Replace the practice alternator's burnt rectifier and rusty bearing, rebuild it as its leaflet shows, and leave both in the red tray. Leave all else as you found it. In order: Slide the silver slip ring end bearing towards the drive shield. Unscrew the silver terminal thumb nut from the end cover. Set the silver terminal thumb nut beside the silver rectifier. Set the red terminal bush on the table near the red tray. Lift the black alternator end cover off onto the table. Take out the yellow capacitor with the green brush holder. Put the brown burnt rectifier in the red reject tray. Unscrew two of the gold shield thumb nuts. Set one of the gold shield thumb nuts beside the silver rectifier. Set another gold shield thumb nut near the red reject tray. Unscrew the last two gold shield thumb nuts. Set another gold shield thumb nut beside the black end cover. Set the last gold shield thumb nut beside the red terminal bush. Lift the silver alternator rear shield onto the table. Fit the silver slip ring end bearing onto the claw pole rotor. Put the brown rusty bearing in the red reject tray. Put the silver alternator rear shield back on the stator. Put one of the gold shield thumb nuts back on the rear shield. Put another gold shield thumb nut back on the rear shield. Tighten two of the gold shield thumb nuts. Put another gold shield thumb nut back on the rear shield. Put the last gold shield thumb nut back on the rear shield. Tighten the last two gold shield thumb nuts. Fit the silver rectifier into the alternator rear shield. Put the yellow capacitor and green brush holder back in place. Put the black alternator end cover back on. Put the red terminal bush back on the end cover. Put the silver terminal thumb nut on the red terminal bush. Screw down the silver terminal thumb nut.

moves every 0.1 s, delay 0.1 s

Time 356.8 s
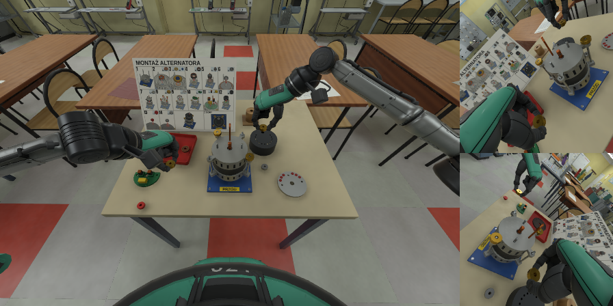C551 R523591346500600500400500510009t515531624i515563625m507545563r490543556l478542551e599556283 L460594317501600500463501407009t515469624i516436625m507455563r490457556l478458550e376549252 E500548

R470503499500489500500 L548488513500490501500
R484503500500494500500 L543497511500492501500
L533502508500494500500
R500499499 L518503503500496500500
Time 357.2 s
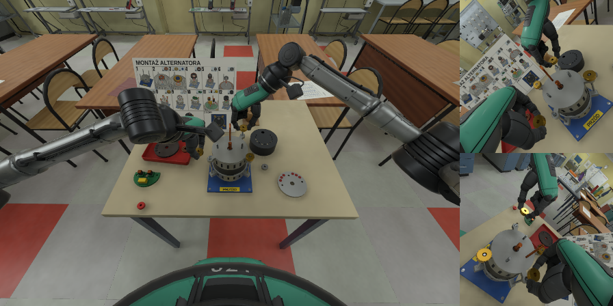C551 R510591346500600499400500492009t515531624i515563625m507545563r490543556l478542551e588557290 L479589322500600500478500402009t515469624i516436625m507455563r490457556l478458550e394563274 E500548

L506501500
hold
hold
hold
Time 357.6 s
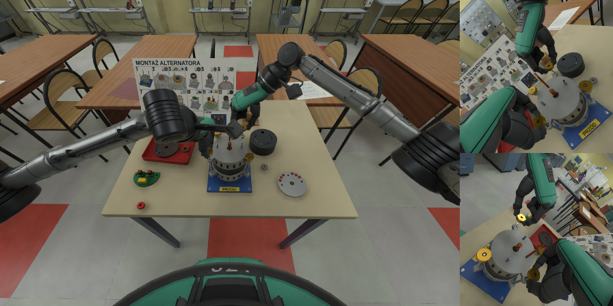C551 R509591346500600500400500492009t515531624i515563625m507545563r490543556l478542551e588557291 L484590323500600500482500402009t515469624i516436625m507455563r490457556l478458550e399565278 E500548

hold
R501504501 L501504500
R501508501 L501508500
R500508501 L501508500
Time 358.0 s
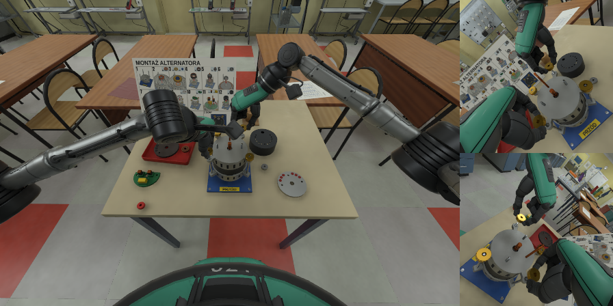C551 R510592346500600500400500492009t515531624i515563625m507545563r490543556l478542551e588557291 L484590323500600500482500402009t515469624i516436625m507455563r490457556l478458550e399565278 E500548

R500506500 L500506500
R500505500 L500505499
R501504500501499500500 L500505499
hold
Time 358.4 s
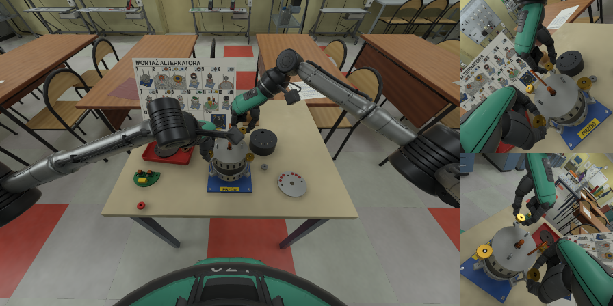C551 R510595346500600500400500492009t515531624i515563625m507545563r490543556l478542551e588558290 L484593323500600500482500402009t515469624i516436625m507455563r490457556l478458550e399566277 E500548

R500500500500500500500
R500500500
hold
L500500500
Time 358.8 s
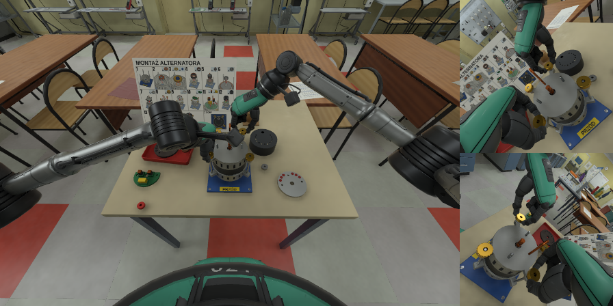C551 R510596346500600500400500492009t515531624i515563625m507545563r490543556l478542551e588559290 L484594323500600500482500402009t515469624i516436625m507455563r490457556l478458550e399566277 E500548

R500501499 L500501500
R500503500 L500503500
R500503500 L500503500
R501502500500501500500 L500502500500501500500e498497500
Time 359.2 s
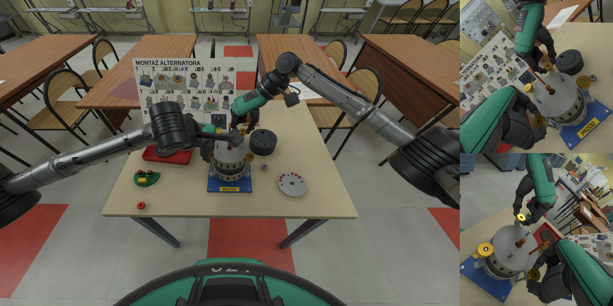C551 R510596346500600500400500492009t515531624i515564625m507545563r490543556l478542551e588559290 L484595323500600500482500402009t515469624i516436625m507455563r490457556l478458550e399567277 E500548

R501501500500507500500 L500501499500507500500
R501501500500514500500 L501500500500515500500
R501501500500520500500 L501501500500521500500
R501501500500524500500e516498491 L500501500500525500500
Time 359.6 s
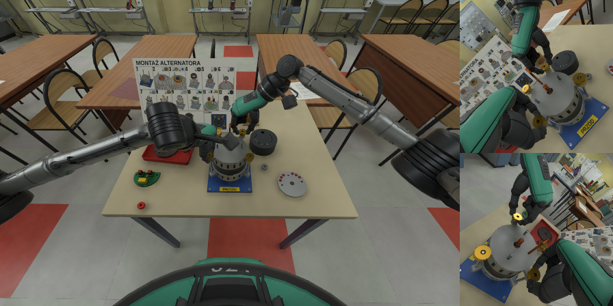C551 R510597347500600500400500502008t515531624i515564625m507545563r490543556l478542551e590559289 L484595324500600500471500404008t516469624i516436625m507455563r490457556l478458550e397565276 E500548

R501501500500528500500 L501501499500528500500
R501501500500530500500 L501501499500531500500
R501501500500532500500 L501501500500533499500
R501501500500532500500 L501501500499534499500
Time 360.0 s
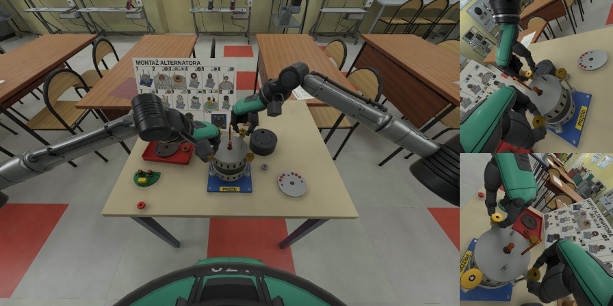C551 R510597346500600500409500541008t515531624i515564625m507545563r490543556l478542551e596559285 L484595323499600500435500424008t515469624i516436625m507455563r490457556l478458550e391561272 E500548

R501501501500532500500 L501501499499533499500
R502501501500531500500 L501501499500532499500
R502501500501529500500 L501501499500530500500
R501501500500526500500 L501501499500527500500
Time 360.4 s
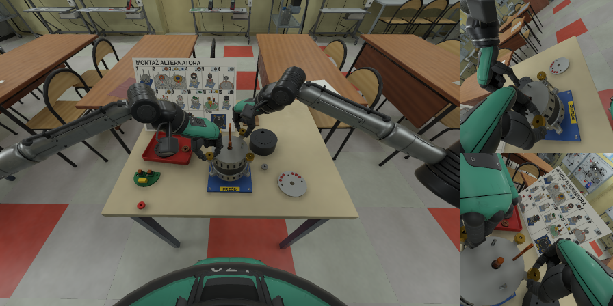C551 R510597347500600500437500578008t515531624i515564625m507545563r490543556l478542551e597559284 L484595323500600500407500463008t515469624i516436625m507455563r490457556l478458550e391559273 E500548

R501501500500522500500 L501501499499523500500
R501501500500518499500 L502501499499519500500
R502499500500510499500 L502499499500511500500
R502497500 L501497499500504500500
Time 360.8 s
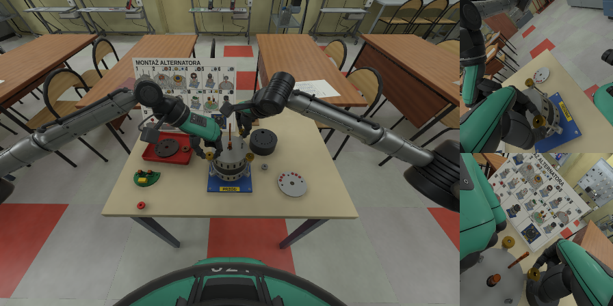C551 R510597347500600500467500594008t515531624i515564625m507545563r490543556l478542551e594562285 L484595323500600500400500497009t516469624i516437625m507455563r490457556l478458550e394560276 E500548

R502497500 L501497499
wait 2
Rt499507498i501492498 Lt501491498i500508498
Rt500499500i500499500 Lt499500500i500501500
Ri500501500 Lt500501500i500499500
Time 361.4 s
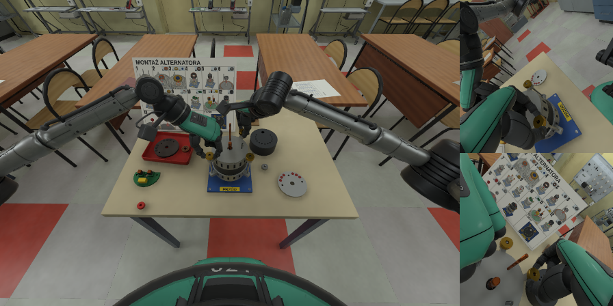C551 R510596346500600500469500595009t516531624i515564625m507545563r490543556l478542551e594562285 L484595323500600500400500501009t516470625i516437625m507455563r490457556l478458550e395560276 E500548

Rt500499500i500501500 Lt500501500i500498500
Rt500498500i500502500 Lt500501500i500498500
Rt500497500i500502500 Lt500502500i500497500
Rt500494500i500506500m500499504r500498504l500499503 Lt500506499i500494500m500501504r500502504l500502503
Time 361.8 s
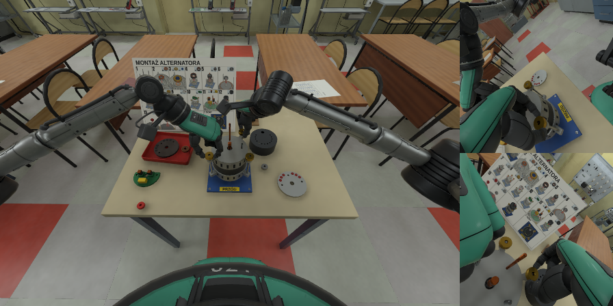C551 R510596347500600500469500595012t516529624i515566626m507545563r490543556l478542551e593561285 L484594323500600500400500501013t515473625i515434626m507455563r490457556l478458550e394560277 E500548

Rm500498507r500499503 Lt500507499m500502507r500501504l500501503
Ri500503500m499499508r500498507l501498506 Lt500504500m500502507r500502507l501502506
Rt499498500m499500507r500499504l500499503 Lt500501500m500501507l501501503
Rr500500504 Lr500500504
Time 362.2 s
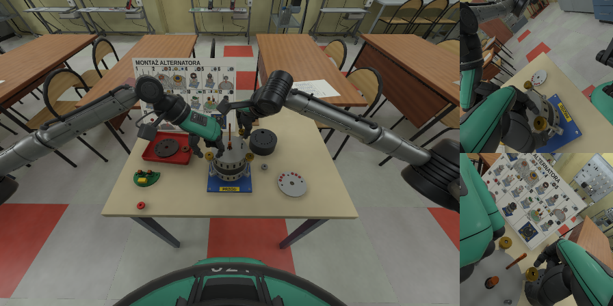C551 R510596347500600500469500595019t516523624i515572626m507543569r490542560l478540554e593561285 L484594323500600500400500501021t515479624i515429626m507457569r490459560l478460554e394560277 E500548

R500502500r500500502l500500502 L500502500m500500504r500500502l500500502
R500502500500496500500m500500502r500500502 L500502499500496500500r500500502
R500501500500487500500r500500502 L500501499500489500500e495496496
R500500500500479500500r500500502l500500502 L500500500500481500500r500500502l500500502
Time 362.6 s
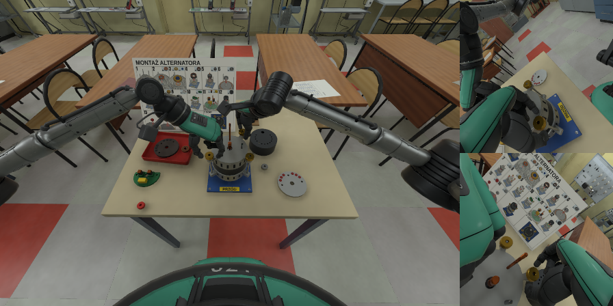C551 R510596347500600500467500594020t515522624i515572626m506544573r490541564l478540557e594561285 L484595323500600500400500499020t515478624i515428626m507457574r490459564l478460557e394560276 E500548

R500499500500473500500r500499501 L500499500500476500500
R500499500500472500500r500499501 L500500499500473500500
R500499500500475500500 L500500499500472500500
R500499500500482501500e503494500 L500500500500474500500
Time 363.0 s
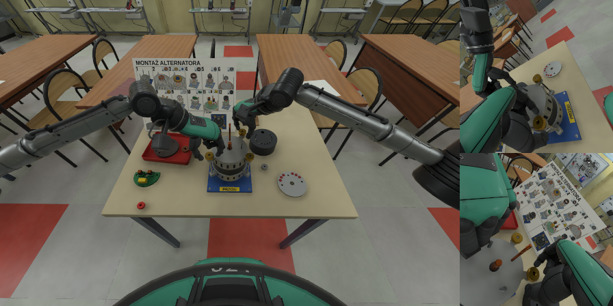C551 R510597347501600500435500576020t515522624i515572626m506543574r490540566l478540559e597560284 L484595323500600500406500466021t515478624i515428626m507457574r490459566l478460559e390558273 E500548

Rl501499500 L500499500500478500500
R501500500 L501499500500485500500
L500500500500493500500
hold
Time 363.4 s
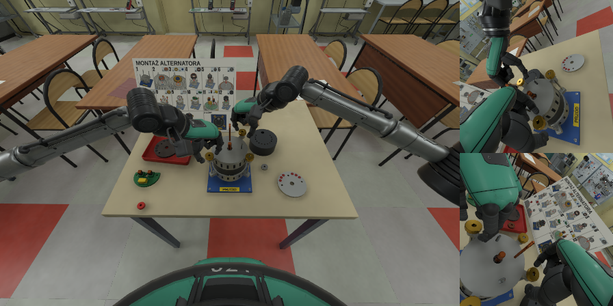C551 R510597347500600500424500565020t515522624i515572626m506543574r490540566l479539559e598558284 L484595323500600500422500437021t515478624i515428626m507457574r490459566l478460559e390559272 E500548

hold
hold
hold
R496500492500499499500 L493500503
R495500484 L486500505
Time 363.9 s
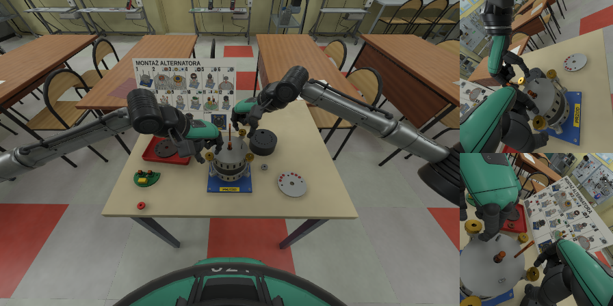C551 R510597346500600500424500565020t515522624i515572626m506543574r490540566l479539559e598558284 L484595323500600500423500436021t515478624i515428626m507457574r490459566l478460559e390559271 E500548

R501500485 L485500499
R509500491 L489499492
R509499499 L498499491
R505499506 L506500493i500505499
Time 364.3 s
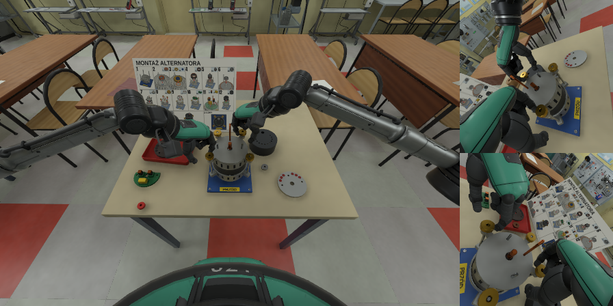C551 R511597341500600500423500564021t515522624i515574626m506544574r490540566l479539559e600559281 L479595323500600501423501436023t515478624i514423626m507457574r490459566l478460559e386557267 E500548

R505500509 L509500493i501507499
R508499509i499496499 L508500492i502509499
R509499507i499495499 L507499491i503511499
R510500505i499493499 L506499489i503513498
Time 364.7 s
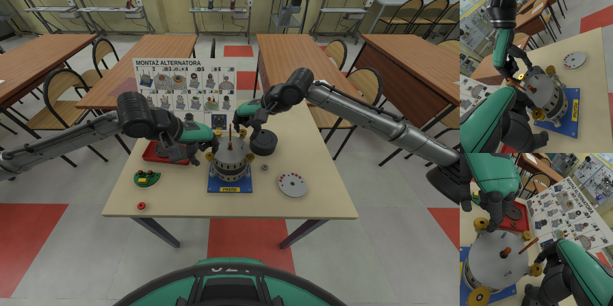C551 R512597344500600500423500564023t515522624i515577626m506544574r490540566l479539559e600558281 L481595321500600500423501436024t515478624i513421626m507457574r490459566l478460559e387558268 E500548

R511500502i499491499 L502500487i503514498
R511499498i500490499 L498500488i502514498
R509499494i501489498 L493499491i501513498
R506500493i501489498 L492499494
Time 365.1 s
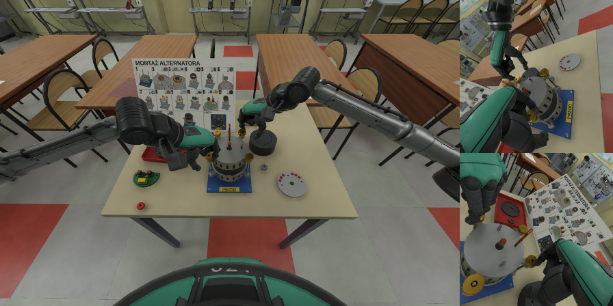C551 R516597345500600500424500564022t515522624i514575626m506543574r490540566l479539559e601558280 L482595317500600500423500437019t515478624i517432625m507457574r490459566l478460559e386558267 E500548

R505500504i502489498 L504499492i499503500
R501499515 L516499494i499495501
R482499510i500499500 L513500517i499492502
R465500496i499505501 L502501537e512500517
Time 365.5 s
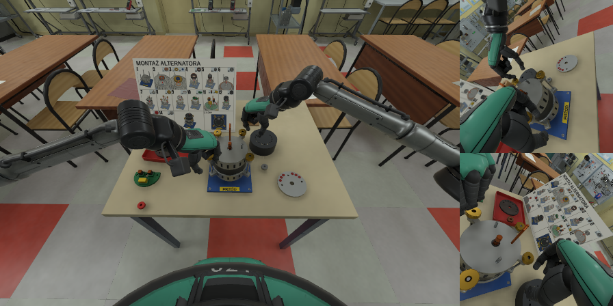C551 R517597349500600500424500564017t515522624i516565624m506543574r490540566l479539559e602558281 L485595315500600500423500437017t515478624i516435624m507457574r490459566l478460559e387559268 E500548

R477501483i499506501 L487501525
R500501477i500504501 L478499501500500500500
R509498487 L487498490
R507499500 L502499492i500502499
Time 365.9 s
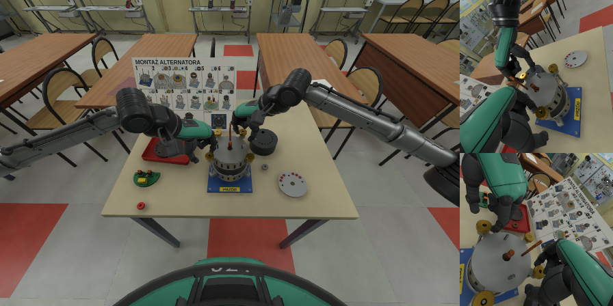C551 R511597341500600500423500564022t515522624i515575626m506544574r490540566l479539559e600559281 L479595323500600500423500436023t515478624i515424626m507457574r490459566l478460559e387557268 E500548

R505500507i500495500 L508500493i501507499
R506500508i500493499 L508500492i502509499
R508500507i500492499 L507500490i502511499
R510499505i500491499 L505500488i503512498
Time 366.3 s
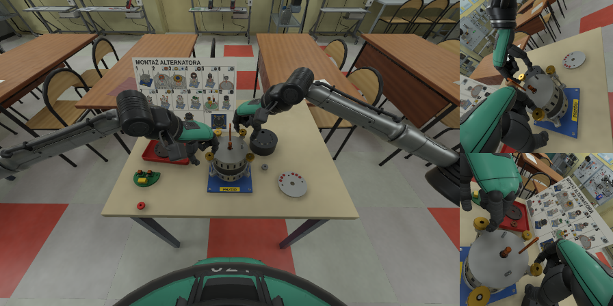C551 R512597344500600500423500564023t515522624i515577626m506544574r490540566l479539559e600559281 L481595321500600500423500436024t515478624i514422626m507457574r490459566l478460559e387557268 E500548

R512499502i500490499 L502500487i503513498
R512499498i500489498e508495495 L498500487i502515498
R509500494i501488498 L493500490i501514498
R506500493i502489498 L492500493i500511498
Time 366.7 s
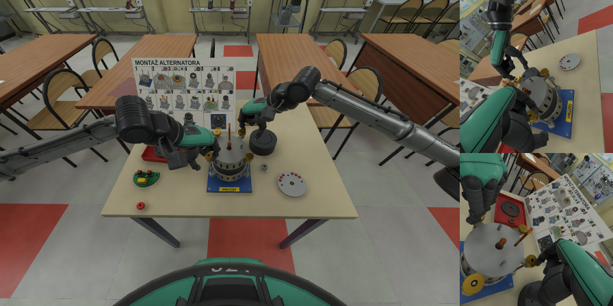C551 R516596345500600501424500564022t515522624i514574625m506544574r490540566l479539559e601558280 L482595316500600500423500437020t515478624i516430625m507457574r490459566l478460559e386557267 E500548

R504500504i502490499 L504500492
R500499515 L517500494i499495501
R482499510i500500501 L513500517i499492502
R465500496i499506501 L501500537i499492502
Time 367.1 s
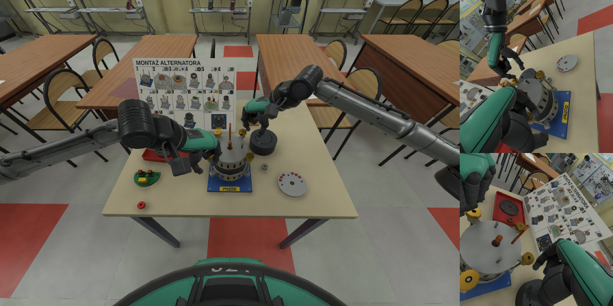C551 R517596348500600500424500564017t515522624i516564624m506544574r490540566l479539559e602557281 L485595315500600500423500437017t515478624i516435624m507457574r490459566l478460559e387558268 E500548

R477501483i499507501 L487500525
R500500477i500504500 L478500501
R509499487 L487499490
R506499500 L502499491
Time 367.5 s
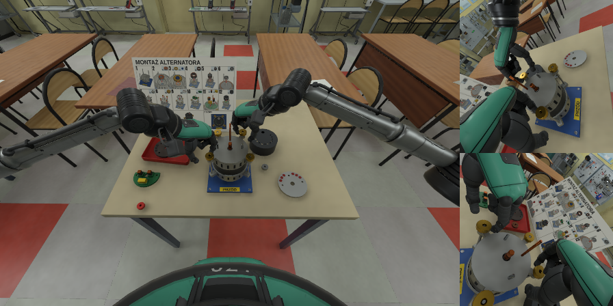C551 R511597342500600500423500564022t515522624i515575626m506544574r490540566l479539559e600559281 L479595323500600500423500436022t515478624i515425626m507457574r490459566l478460559e387557268 E500548

R506500507i500495499 L509500493i501507499
R507500508 L509500492i502509499
R509499507i499494499 L507499491i503511499
R510499505i499492499 L505499489i503512498
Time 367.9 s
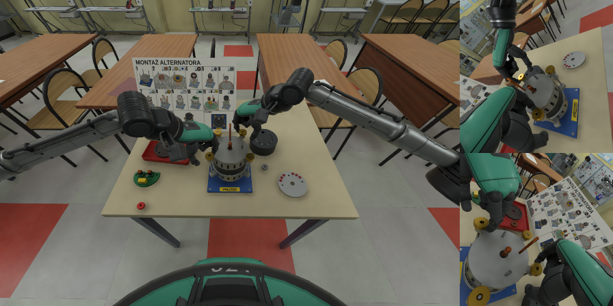C551 R512597344500600500423500564023t515522624i515577626m506544574r490540566l479539559e600559281 L481595321500600500423500436024t515478624i513422626m507457574r490459566l478460559e387558268 E500548

R511499502i500490499 L502499487i503513498
R511499498i501489499 L498500487i502514498
R509500494i501488499 L493500490i501513498
R506500493i502488499 L492499493i500510498
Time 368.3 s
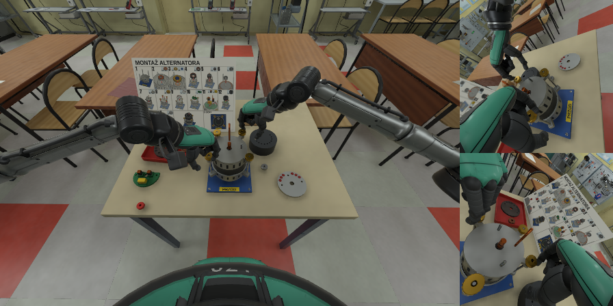C551 R516597345500600501424500564022t515522624i514575626m506543574r490540566l479539559e601558280 L482595316500600500423500437020t515478624i517431625m507457574r490459566l478460559e386558267 E500548

R505500504 L504499493i499504499
R501499515 L516499494i499495501
R481499510i500500499e485499514 L513500516i499492502
R464500495i499505500 L502501537
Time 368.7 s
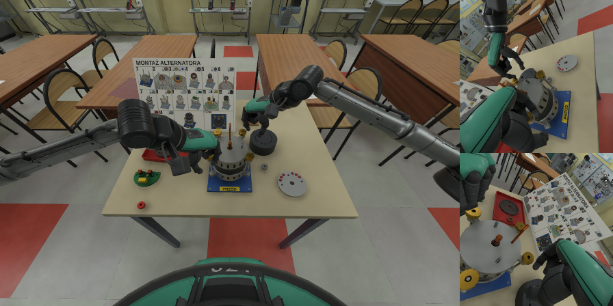C551 R517596349500600500424500565017t515522624i516565625m506544574r490540566l479539559e602558280 L485595315500600500423500437017t515478624i516434624m507457574r490459566l478460559e387559268 E500548

R478501483i499507501 L487501525i499496501
R500500478i500504501 L478499501
R509499487 L487498490e488491488
R507499499 L502499492
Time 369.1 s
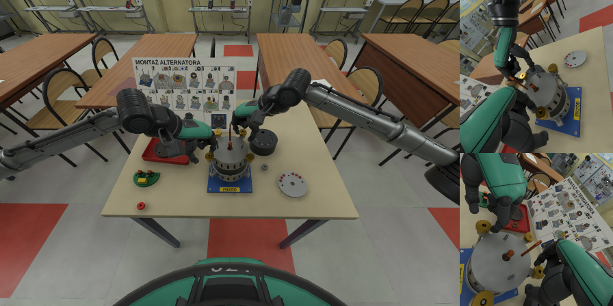C551 R511597342500600500423500564022t515522624i515575626m506544574r490540566l479539559e600558282 L479595323500600500423500436023t515478624i514424626m507457574r490459566l478460559e387558268 E500548

R506500507i500496499 L508500494i502508499
R506500509i500494499 L508500493i503510499
R508500507i499493499 L506500490i503511499
R510499504i499492499 L505500488i503512498
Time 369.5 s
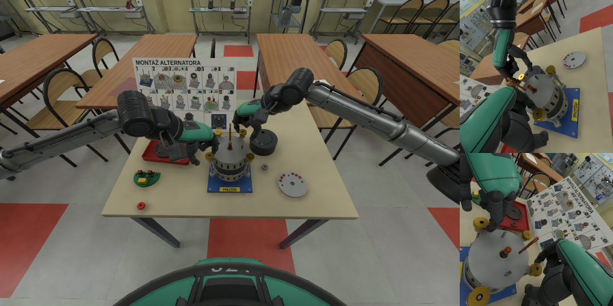C551 R512597344500600500423500564023t515522624i515576626m506544574r490540566l479539559e600558281 L481595321500600500423500436024t515478624i514422626m507457574r490459566l478460559e387557268 E500548

R512499502i500491499 L502500487i502513498
R511500499i500489499 L498500487i502514498
R509500494i501488499 L493500490i501513498
R506500492i502489498 L492500493i500511498
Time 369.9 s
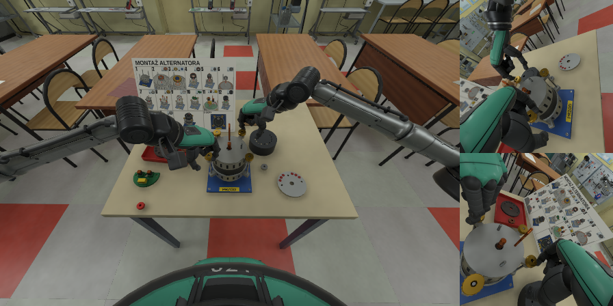C551 R516597345500600501424500564022t515522624i514575626m506543574r490540566l479539559e601558280 L481595317500600500423500437020t515478624i517430625m507457574r490459566l478460559e386557267 E500548

R505500504i502490498 L504500492i499504499
R501500515 L517499493i499495501
R485499510i500500501 L513500513i499492502
R470500497i499505501 L502500532i499492502
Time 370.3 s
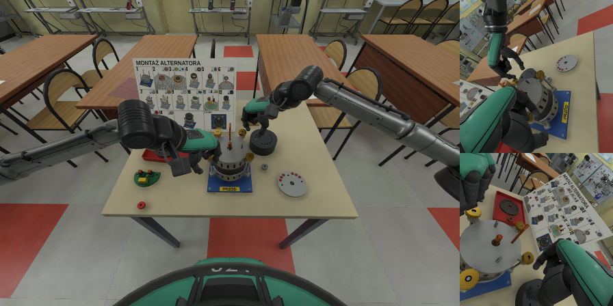C551 R517597348500600500424500564017t515522624i516565624m506543574r490540566l479539559e602558280 L485595315500600500423500437017t515478624i516435624m507457574r490459566l478460559e387558268 E500548

R476500494i499506501 L497500525
R489500495i500504500 L498499508
hold
Ri500501500 L501499499
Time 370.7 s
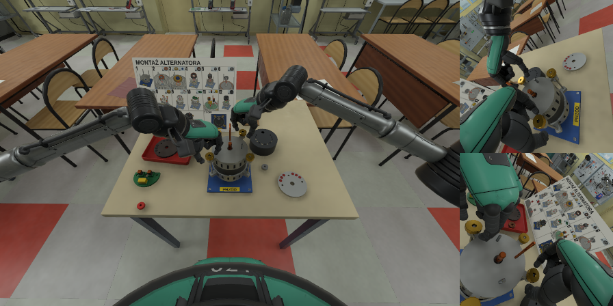C551 R510597346501600500423500564020t515522624i515571625m506544574r490540566l479539559e597559284 L484595323500600500423500437020t515478624i515429626m507457574r490459566l478460559e390559271 E500548

hold
R500500501
hold
R500500501 L500501500
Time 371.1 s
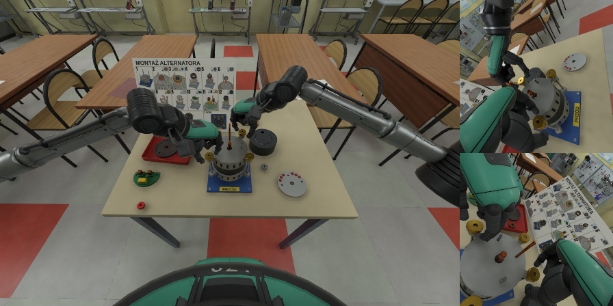C551 R509597346500600500423500564020t515522624i515572625m506544574r490540566l479539559e597559284 L484595323500600500423500436020t515478624i515429626m507457574r490459566l478460559e390559271 E500548

hold
hold
hold
R497500492 L493499504
R495500485 L486499506
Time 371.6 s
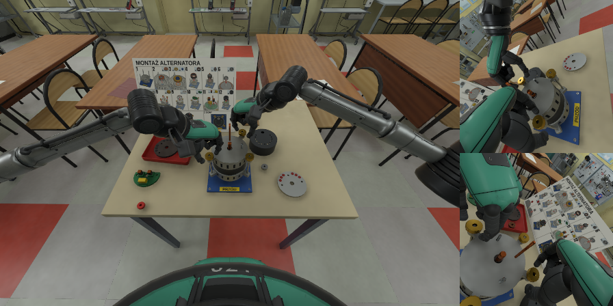C551 R509597347500600500423500564020t515522624i515572625m506544574r490540566l479539559e597559284 L484596323500600500423500436020t515478624i515429626m507457574r490459566l478460559e390559272 E500548

R502500485e509497494 L485499499
R509499491499500500500 L490499491
R509499499 L498499491
R506500506 L505500494i501504499
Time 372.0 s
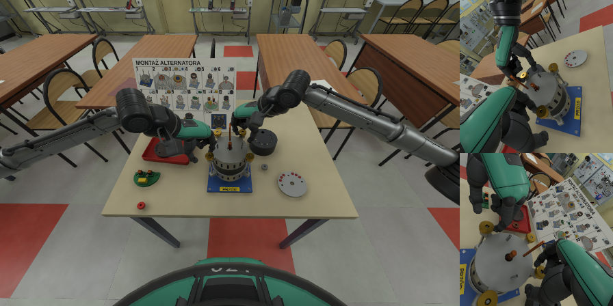C551 R510597341500600500423500564021t515522624i515573625m506544574r490540566l479539559e600558282 L479595323500600500423500436022t515478624i514425626m507457574r490459566l478460559e386557268 E500548

R506500508i499496500 L509500493i502507499
R507500508i499495500 L509500492i502509499
R509499506 L507500490i502511499
R510499505i500492499 L505500489i502512498
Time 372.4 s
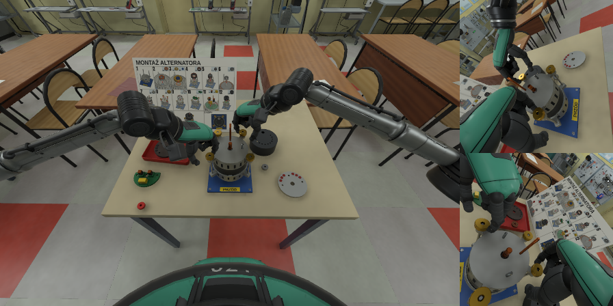C551 R512597344500600499423501564023t515522624i515576626m506544574r490540566l479539559e600558281 L481595321500600500423500436024t515478624i514422626m507457574r490459566l478460559e387558268 E500548

R511500502i500490499 L502500488i503513498
R511500498i501489498 L498500488i502514498
R509500494i501488498 L493499491i502513498
R506500493500500500500i502489498 L492499493i500510498
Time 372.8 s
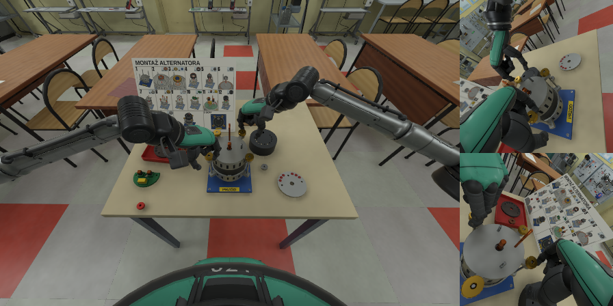C551 R516597345500600499424500564022t515522624i514575626m506544574r490540566l479539559e602557280 L482595317500600500423500437021t515478624i516428625m507457574r490459566l478460559e386558267 E500548

R504499504i502490498 L503499493
R500499515i501494499 L516500495i499496501
R481500510i500500501 L513500517i499493502e513504517
R465501496i499505501 L502500537i499492502
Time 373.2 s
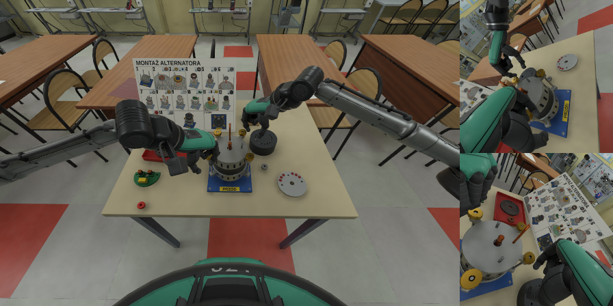C551 R518597348500600500424500564017t515522624i516565624m506543574r490540566l479539559e602557281 L484595315500600500423500436017t515478624i516436624m507457574r490459566l478460559e387559268 E500548

R478500483i499506501 L487500525
R500499478i500504500 L478499501
R509499487 L487499490
R507499499 L502499492
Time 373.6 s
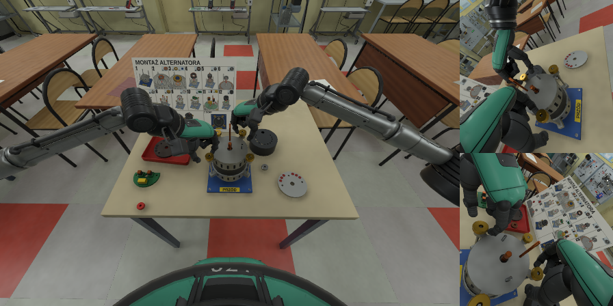C551 R510597342500600499424501564021t515522624i515572625m506544574r490540566l479539559e600559281 L480595323500600500423500436021t515478624i515427626m507457574r490459566l478460559e387557268 E500548

R506500507i500496500 L508500493i501506499
R506500509i500494500 L508500492i502509499
R508500507i499493500 L507500491i502511499
R509499504i499492499 L505500489500500500500i503512499
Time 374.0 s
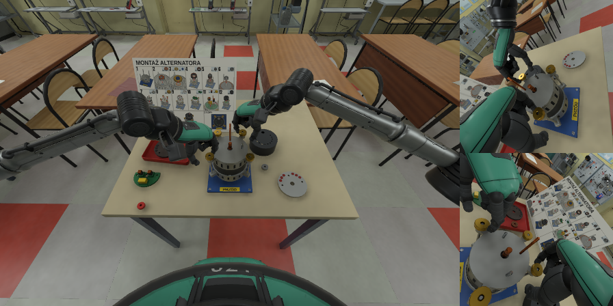C551 R512597344500600499423500564023t515522624i515577626m506544574r490540566l479539559e600558281 L481595321500600500423500436024t515478624i513422626m507457574r490459566l478460559e387558268 E500548

R511499501i500491499 L502500487i503513499
R511500499i500489498 L498500487i503514498
R509500494i501488498 L493500490i501514498
R506499493i502488498 L492499493i500511498
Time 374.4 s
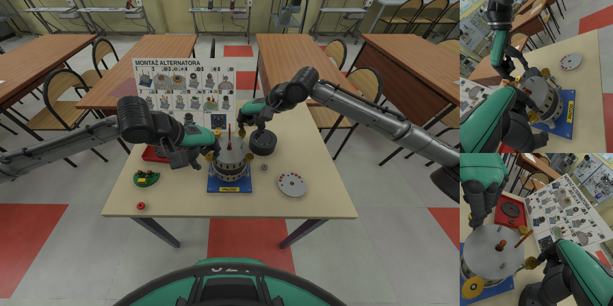C551 R515597346500600500424500565023t515522624i514576626m506544574r490540566l479539559e601558280 L482595317500600500423500436021t515478624i516427626m507457574r490459566l478460559e386558267 E500548

R505499504 L504499493
R501500515 L516499494i499496501
R482500510i501500500e485499514 L513500516i499492501
R465500496i499505501 L502501537
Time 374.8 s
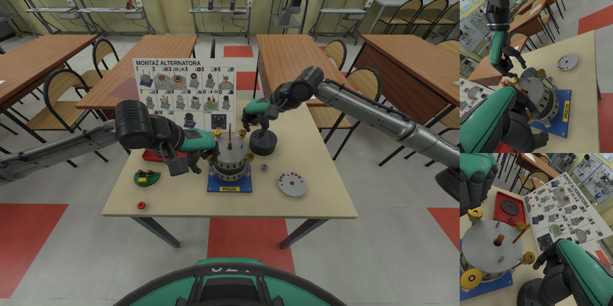C551 R518597348500600500424500564017t515522624i516565624m506543574r490540566l479539559e602558281 L484595315500600500423500436016t515478624i516437624m507457574r490459566l478460559e387559268 E500548

R477500483i499506501 L487501525
R500500477i499504501 L478499501i499498500
R509499487 L487498490
R506499500 L502499492i500502500
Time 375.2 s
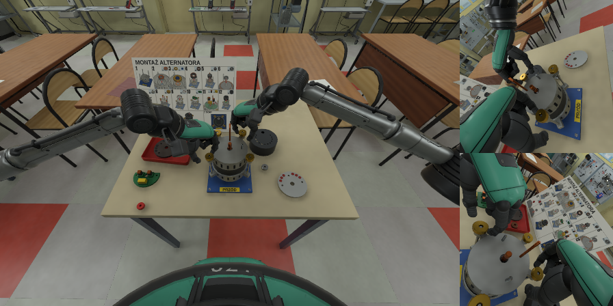C551 R510597342500600499424501564021t515522624i515572625m506544574r490540566l479539559e600558281 L480596323500600500423500436021t515478624i515427625m507457574r490459566l478460559e387558268 E500548

R506500507i500496499 L509500494
R507500508i500495499 L509500493i502508500
R509500507i500494499 L506500490i503510499
R510499505i500492499 L505500488i503511499
